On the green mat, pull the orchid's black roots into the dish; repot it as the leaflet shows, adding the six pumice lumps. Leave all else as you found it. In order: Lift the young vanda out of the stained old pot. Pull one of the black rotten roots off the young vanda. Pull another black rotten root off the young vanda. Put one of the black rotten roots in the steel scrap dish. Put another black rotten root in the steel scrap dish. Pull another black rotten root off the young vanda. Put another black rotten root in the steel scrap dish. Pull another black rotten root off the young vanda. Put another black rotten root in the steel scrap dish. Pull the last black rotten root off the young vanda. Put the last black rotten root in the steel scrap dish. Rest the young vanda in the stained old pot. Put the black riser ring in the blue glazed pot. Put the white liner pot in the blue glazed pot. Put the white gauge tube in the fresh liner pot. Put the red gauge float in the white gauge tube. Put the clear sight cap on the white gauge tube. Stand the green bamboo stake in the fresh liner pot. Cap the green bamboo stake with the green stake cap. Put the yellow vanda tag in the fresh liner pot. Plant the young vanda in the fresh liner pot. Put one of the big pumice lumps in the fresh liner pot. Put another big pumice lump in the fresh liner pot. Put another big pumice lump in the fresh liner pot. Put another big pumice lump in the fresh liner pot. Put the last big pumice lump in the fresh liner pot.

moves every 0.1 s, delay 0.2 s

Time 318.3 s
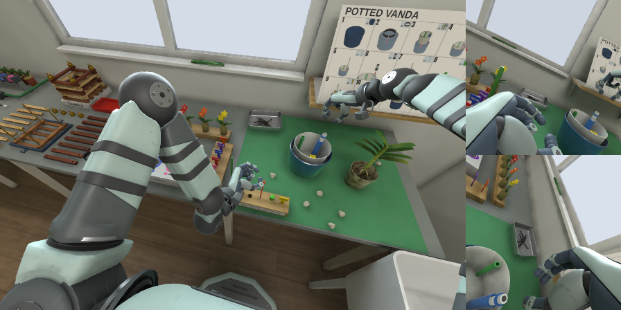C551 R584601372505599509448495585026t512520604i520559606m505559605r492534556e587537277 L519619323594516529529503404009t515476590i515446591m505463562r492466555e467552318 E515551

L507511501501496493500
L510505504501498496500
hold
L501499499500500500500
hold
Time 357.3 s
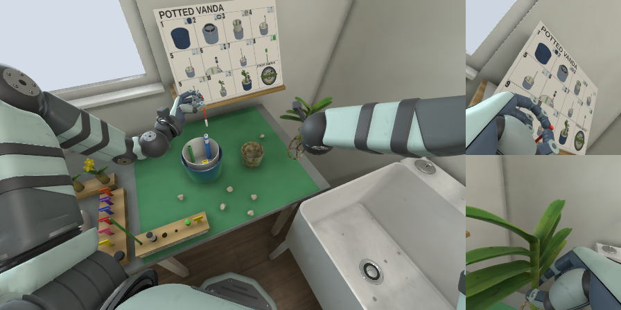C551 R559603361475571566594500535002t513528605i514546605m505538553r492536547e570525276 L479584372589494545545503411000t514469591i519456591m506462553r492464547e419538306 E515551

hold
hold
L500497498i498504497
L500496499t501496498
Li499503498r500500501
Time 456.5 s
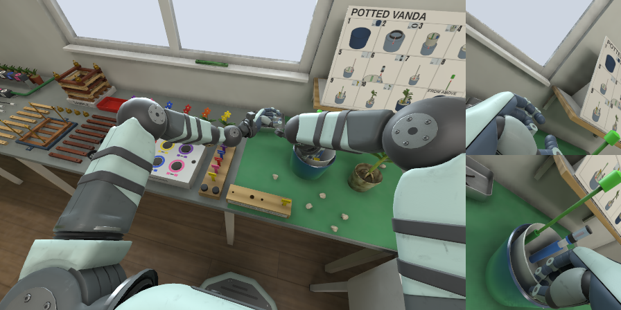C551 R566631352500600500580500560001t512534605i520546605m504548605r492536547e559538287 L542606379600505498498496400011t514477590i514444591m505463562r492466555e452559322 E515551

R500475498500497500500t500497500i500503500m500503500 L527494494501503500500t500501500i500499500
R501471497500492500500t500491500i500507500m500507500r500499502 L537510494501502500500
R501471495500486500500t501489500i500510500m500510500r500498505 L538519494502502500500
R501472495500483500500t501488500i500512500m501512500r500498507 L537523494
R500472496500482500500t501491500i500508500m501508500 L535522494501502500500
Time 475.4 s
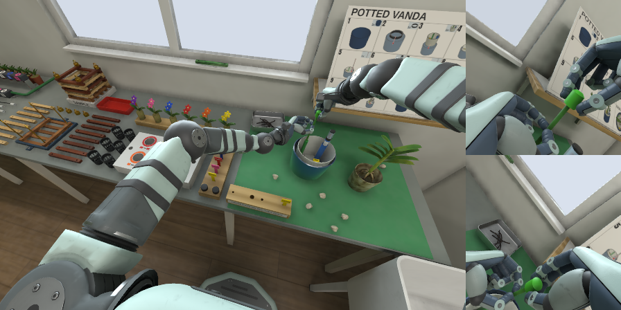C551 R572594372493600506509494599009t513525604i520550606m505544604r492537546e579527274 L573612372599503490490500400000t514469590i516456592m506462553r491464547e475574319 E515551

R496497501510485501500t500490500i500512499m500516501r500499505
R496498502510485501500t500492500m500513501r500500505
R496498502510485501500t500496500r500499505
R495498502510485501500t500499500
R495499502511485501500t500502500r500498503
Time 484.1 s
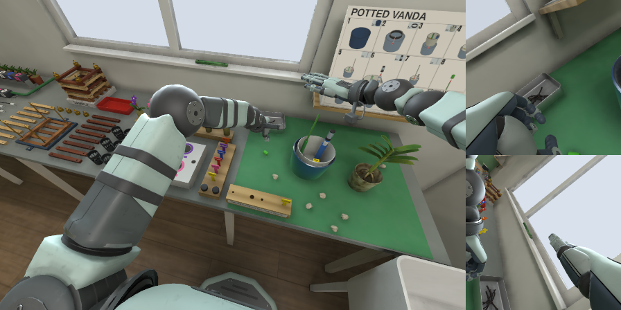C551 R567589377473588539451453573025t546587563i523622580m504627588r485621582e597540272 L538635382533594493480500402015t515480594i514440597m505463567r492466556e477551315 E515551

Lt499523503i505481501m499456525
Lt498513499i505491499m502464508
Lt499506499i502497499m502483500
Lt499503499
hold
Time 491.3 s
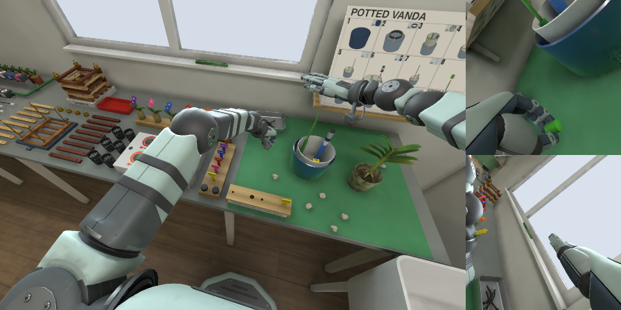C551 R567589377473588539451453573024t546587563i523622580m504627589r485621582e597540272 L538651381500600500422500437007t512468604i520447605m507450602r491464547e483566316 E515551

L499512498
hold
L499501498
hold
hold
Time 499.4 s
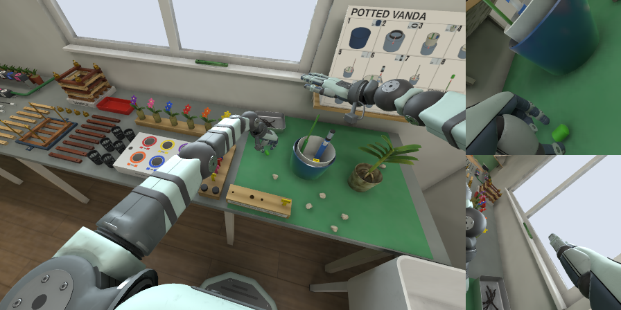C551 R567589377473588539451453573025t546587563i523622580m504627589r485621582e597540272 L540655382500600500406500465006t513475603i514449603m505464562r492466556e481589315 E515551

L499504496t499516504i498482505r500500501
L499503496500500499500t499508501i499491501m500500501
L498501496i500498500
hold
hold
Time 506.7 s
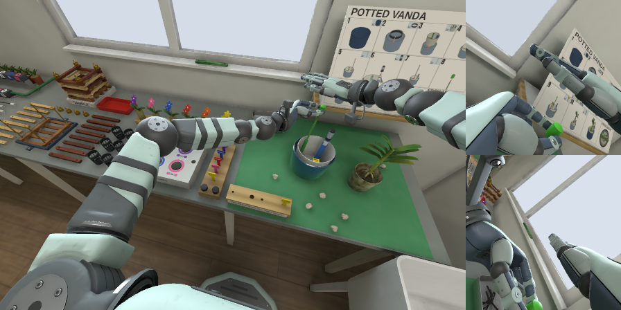C551 R567589377473588539451453573025t546587563i523622580m504627588r485621582e596540272 L570594372600498491491491401005t513474604i513451605m505462553r492464547e458575323 E515551

hold
hold
L500499500
hold
L499499500
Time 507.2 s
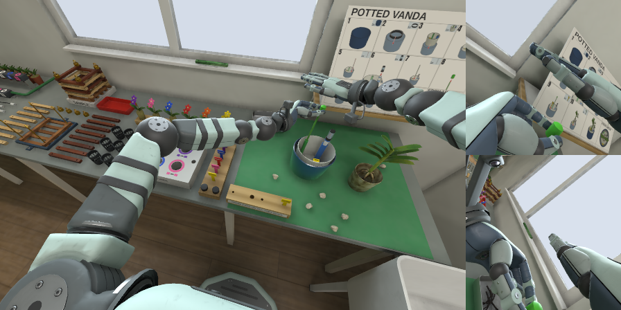C551 R567589377473588539451453573025t546587563i523622580m504627588r485621582e597540272 L570593372600498491491492401005t514474604i513451605m505462553r492464547e459575323 E515551

hold
hold
hold
L499502499503500499500
L499504499506500499500
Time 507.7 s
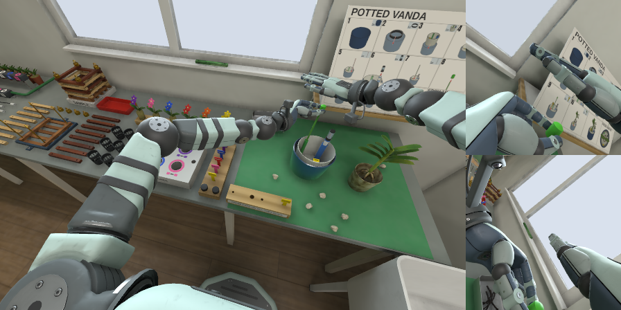C551 R567589377473588539451453573025t546587563i523622580m504627588r485621582e597540272 L571593372600498491491492401005t514474604i513451605m505462553r492464547e459575323 E515551

L498505499507500499500
Rm500502497 L498504500507500498500
L499504500
L499505499502500500500
L499505499501500500500t499492498i501507498
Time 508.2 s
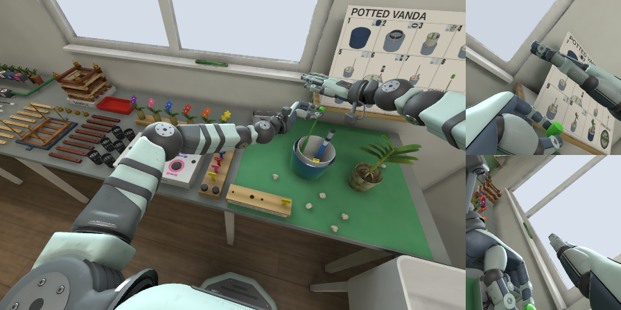C551 R567589377473588539451453573025t546587563i523622580m504627588r485621582e597540272 L570596372600497491491502400005t514474604i513451605m505462553r492464547e461579322 E515551

Rm500502497 L499505499
hold
hold
hold
L498502499
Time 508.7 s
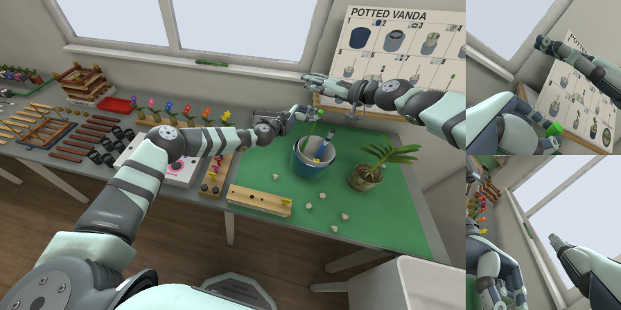C551 R567589377473588539451453573025t546587563i523622580m504627589r485621582e597540272 L570599373600497491491503400005t513474604i513451606m505462553r492464547e461580322 E515551

L498504499
L499503499
hold
hold
hold
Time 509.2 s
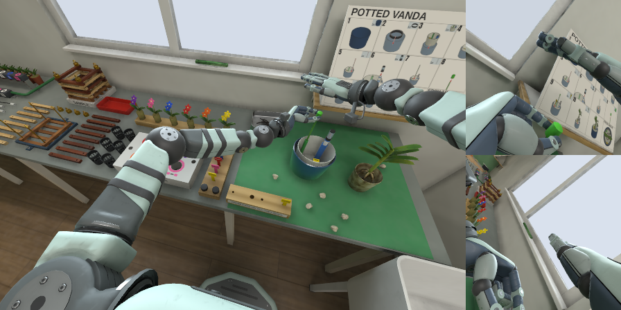C551 R567589377473588539451453573025t546587563i523622580m504627589r485621582e597540272 L570600373600497491491503400005t513474604i513451606m505462553r492464547e462581322 E515551

Lt501496499i501504499
Lt500501500i500501500
Li500499500
Lt500501500
Lt500501500i500499500
Lt500501500i500499500
Lt500505500i499495500m500500501
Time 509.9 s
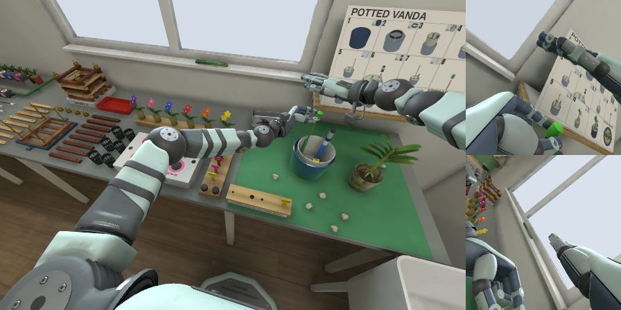C551 R567589377473588539451453573025t546587563i523622580m504627589r485621582e597540272 L570600373600497491491503400007t513475604i513449606m505462553r492464547e462581322 E515551

Lt500508500i499490499m500499503r500501504
Lt500511500i499488499m500501505
Lt500508500m500502507r500501504
Lt500504500i500495500r500501505
Lm500501504
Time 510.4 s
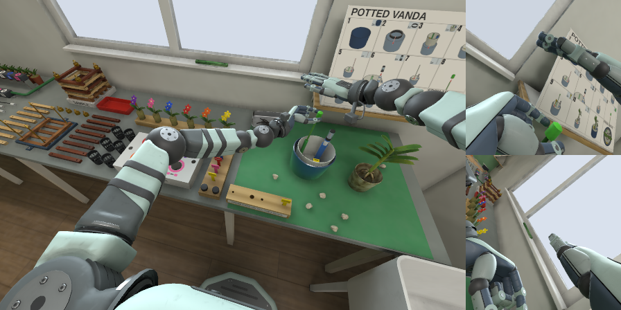C551 R567589377473588539451453573025t546587563i523622580m504627589r485621582e597540272 L570600373600497491491503400021t512484604i512439605m505462556r492465550e462581322 E515551

Lm500500503r500501504
hold
L493500499
L484501500
L477505501
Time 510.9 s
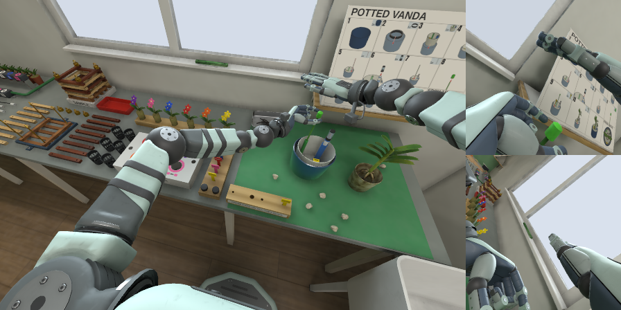C551 R567589377473588539451453573025t546587563i523622580m504627588r485621582e597540272 L570600373600497491491503400024t512487604i512436605m505464562r492466555e461581322 E515551

L475513501499500501500
L479520501
L484525500498501502500
L490521500
hold
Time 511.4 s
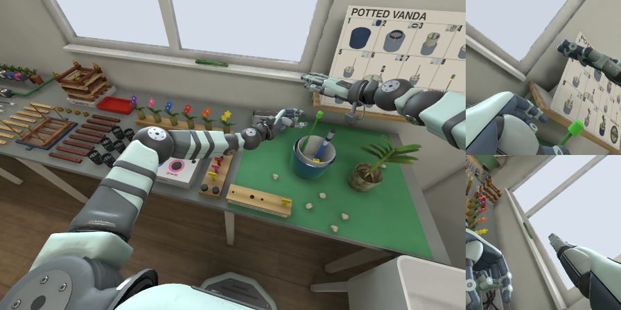C551 R567589377473588539451453573025t546587563i523622580m504627588r485621582e597540272 L560607373600499491491501400024t512487604i512436605m505464562r492466555e453584323 E515551

L499501499
hold
hold
R500511499
R502523500
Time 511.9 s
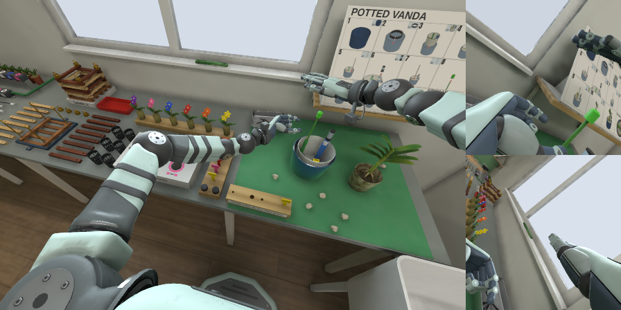C551 R567589377473588539451453573025t546587563i523622580m504627588r485621582e597540272 L558611374600500490490500400024t512487604i512436605m505464562r492466555e453585322 E515551

R503529501
R503530502
R502528501
R501524500 L499499498
R500514499
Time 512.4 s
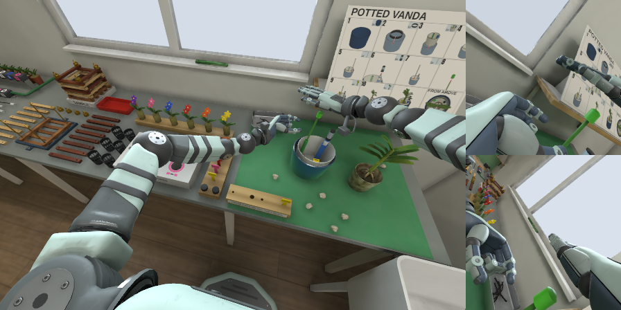C551 R568604378473588539451453573025t546587563i523622580m504627588r485621582e598548276 L558612374600500490490500400024t512487604i512436605m505464562r492466555e453585322 E515551

hold
hold
hold
R499502499m500502497
R498506499
R497508499500501500500
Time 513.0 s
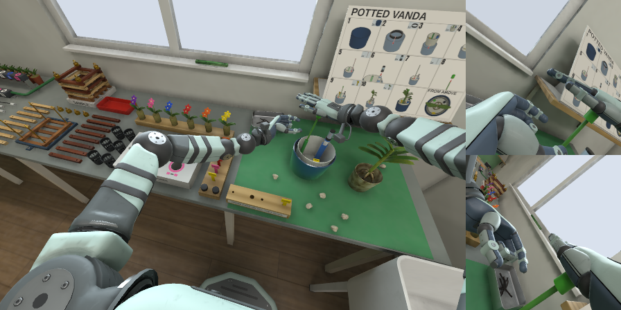C551 R569608378473588539451453573025t546587563i523622580m504627588r485621582e598551277 L558611374600500490490500400024t512487604i512436605m505464562r492466555e453585322 E515551

R497508498
R498505498t499501500m500502497
R499504498499500499500
Rt499501500
Rt500500499
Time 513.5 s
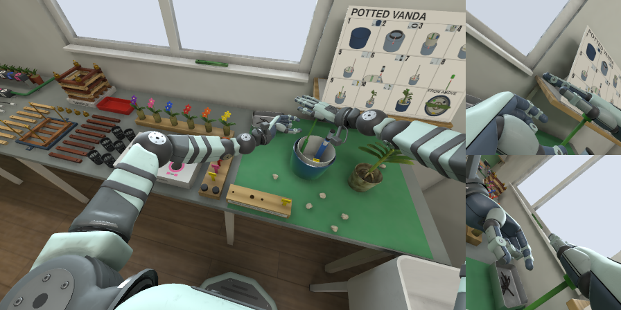C551 R568611378474588540451453573024t547587563i523622580m504627588r485621582e598552278 L558611374600500490490500400024t512487604i512436605m505464562r492466555e453585323 E515551

Rt501500499
hold
hold
hold
hold
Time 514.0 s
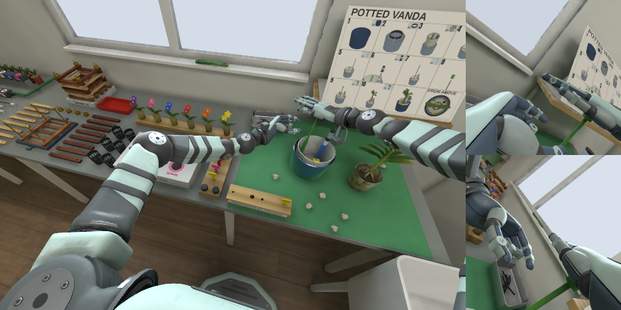C551 R568611378475588539451453574024t547587562i523622580m504627589r485621582e597552278 L558612374600500490490500400024t512487604i512436605m505464562r492466555e453585323 E515551

R499506499500499501500t499500501
R499509498
hold
R500509498
hold
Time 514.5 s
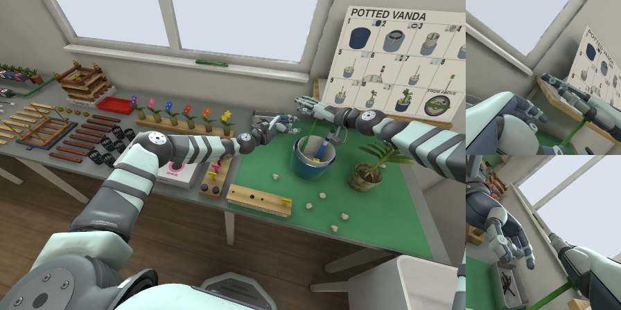C551 R568611378474588539451453573024t547587563i523622580m504627589r485621582e598553278 L558611374600500490490500400024t512487604i512436605m505464562r492466555e453585323 E515551

Rt500500499
Rt500500499
R499510498
R499513498t499500500
R499515498499500501500
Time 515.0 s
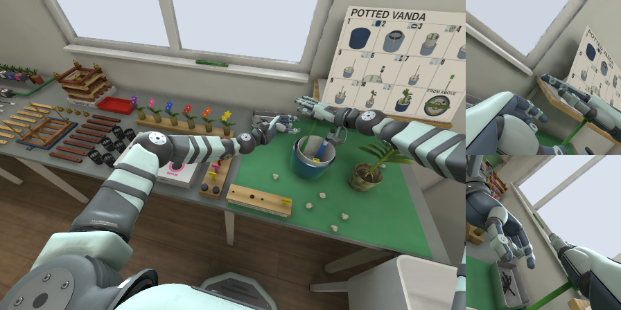C551 R568612378474588539451453573024t547587562i523622580m504627589r485621582e598553279 L558611374600500490490500400024t512487604i512436605m505464562r492466555e453585323 E515551

Rt500500501
hold
R500514498
hold
hold
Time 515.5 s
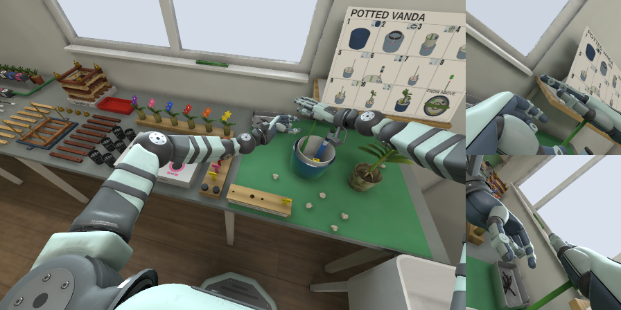C551 R568612379474588539451453573025t548587563i523622580m504627589r485621582e598553279 L558611374600500490490500400024t512487604i512436605m505464562r492466555e454585323 E515551

hold
hold
hold
hold
Rt499500499
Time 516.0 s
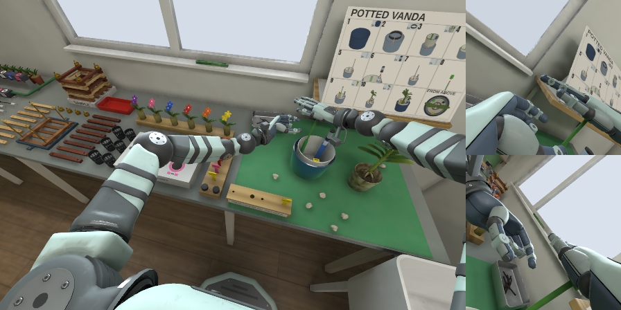C551 R568612379474588539451453573025t548587563i523622580m504627589r485621582e598553279 L558611374600500490490500400024t512487604i512436605m505464562r492466555e454585323 E515551

hold
R500516498t499501499
R500518498t501500500
R500518498499501501500t502500500
Rt499500500
Rt498501500
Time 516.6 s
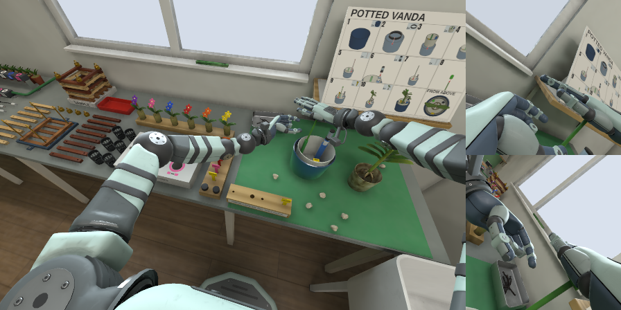C551 R568612379474588539451453573024t548587562i523622580m504627589r485621582e598553280 L558611374600500490490500400024t512487604i512436605m505464562r492466555e454585324 E515551

Rt497501500
R500517497
R500512497
R500506498t499500501
R500501498500499502500
R499495498
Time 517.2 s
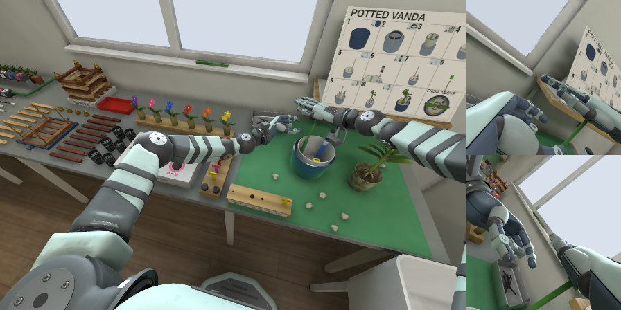C551 R568612378475589538451454574024t546588562i523622580m504627588r485621582e597552279 L558612374600500490490500400024t512487604i512436605m505464562r492466555e454585323 E515551

R499489498
R499484497
R499482497t501500500e502496497
R499484498e501497498
R499491499e500500500
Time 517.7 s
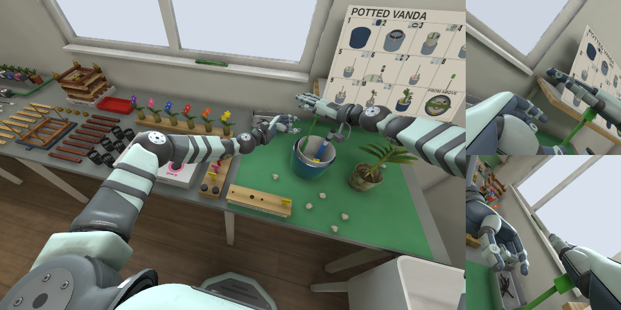C551 R568606377473588539451453574024t546587563i523622580m504627588r485621582e598549276 L558611374600500490490500400024t512487604i512436605m505464562r492466555e453585322 E515551

hold
R499499499t499501500
Rt500500499
R499496498t499500500 L500496499499500501500
R499485498 L503486500497499505500
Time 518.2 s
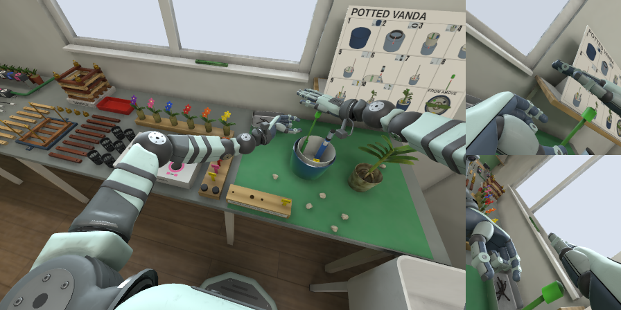C551 R568604377473588539451453573024t546587563i523622580m504627588r485621582e598548275 L558612374600500490490500400024t512487604i512436605m505464562r492466555e453585322 E515551

R499474498 L507476502494499509500
R499470498 L510472501493500510500
R499473498t501500500 L513475501493500509500
R499484499 L516485500495499506500e513489499
L518494499e518501499
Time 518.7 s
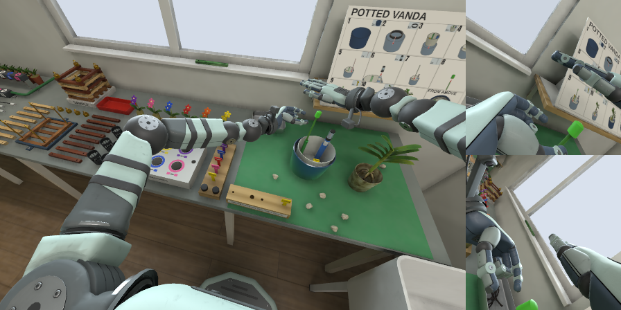C551 R568592377473588539451453573025t546587563i523622580m504627588r485621582e598542273 L563601375599512490491489401024t512487604i512436605m505464562r492466555e454571323 E515551

L518500498
L515500498
L508500497
hold
hold
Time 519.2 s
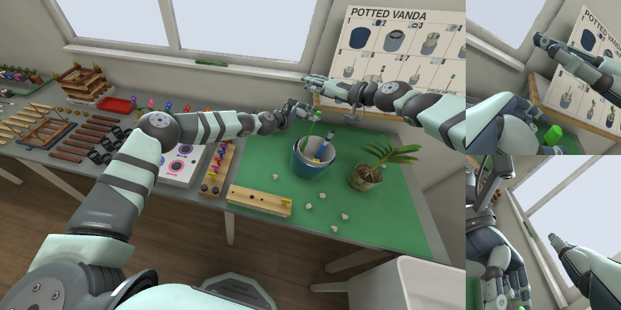C551 R567591377473588539451453573025t547587563i523622580m504627588r485621582e597542273 L571600374599514491493486401024t512487604i512436605m505464562r492466555e461571322 E515551

hold
hold
hold
L497498499t500496500i500504500
L495497498t500495500i500505500
Lt500495500
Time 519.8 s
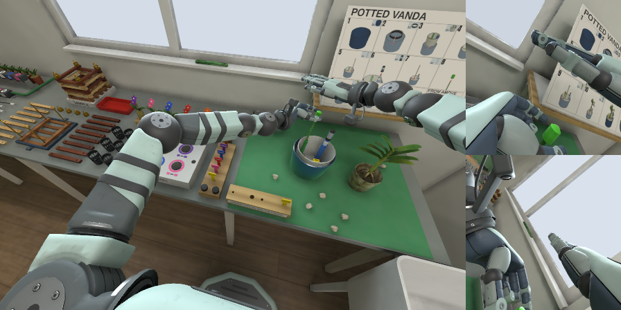C551 R568591377473588539451453573025t547587563i523622580m504627588r485621582e597542273 L571600374599514491493486401024t512487604i512436605m505464562r492466555e461571322 E515551

Lt500496500i500504500
L499499498t501496499i501505499
Lt502478494i503522493m500500498r500500498
Lt500499500i500502500m499500500r500499500
Lt499499501i499500501r500500501
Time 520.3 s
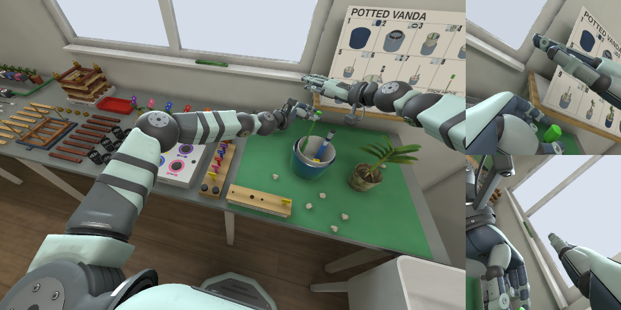C551 R568591377473588539451453573025t547587563i523622580m504627588r485621582e597542273 L570600374599514491493487401014t513480604i513443605m505464562r492466555e460570323 E515551

Lt500498500i501502500m500500499r500500499
Lt500491498i501508498m500500497r500500497
Lt501490497i502509497r500500497
Lt500501501i499498501m500500502r500500501
Lt500497500i500501500m500500501r500500501
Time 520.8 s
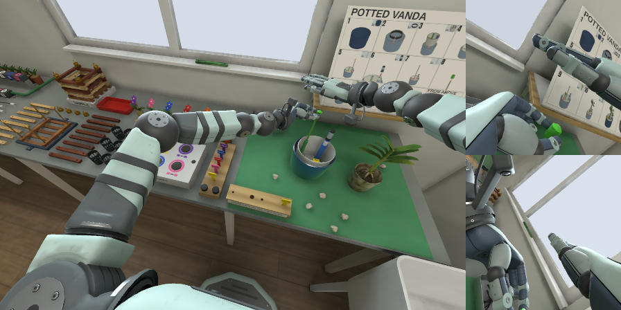C551 R568591377473588539451453573025t547587563i523622580m504627588r485621582e597542273 L570599374599514491493487401004t513473603i514450604m505464560r492466553e460570323 E515551

Lt501493498i501506498m500500498r500499499
Lt501491497i501508497m500500497r500500498
L499500499t501491497i501509497r500500498
Lm500500497r500500498
Li501507498r500500498
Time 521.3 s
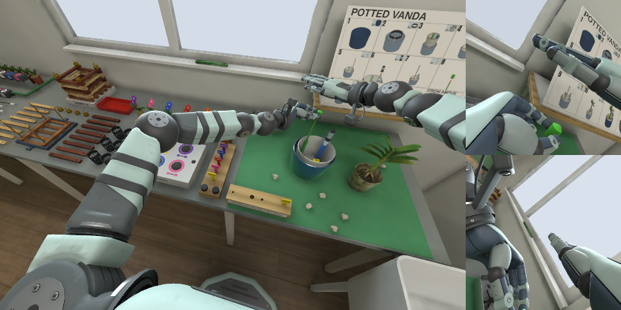C551 R568591377473588539451453573025t547587563i523622580m504627588r485621582e597542273 L570599374599514491493487401002t513471603i514451604m505464559r492466552e460571323 E515551

Lr500500498
Lm500500498r500500498
Lm500500498r500500498
Lt501494499i501505499
Lt500498500i500502500m500500501r500500501
Lt500501500i500499500
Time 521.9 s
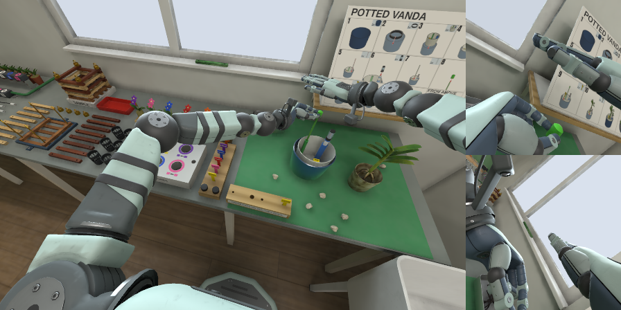C551 R568591377473588539451453573025t547587563i523622580m504627588r485621582e597542273 L570600374599514491493487401001t513471603i514451604m505463555r492466549e460571323 E515551

hold
Lt500501499i500499499
Lt500501500
Lt500503500i500497500
Lt500505500i500496500
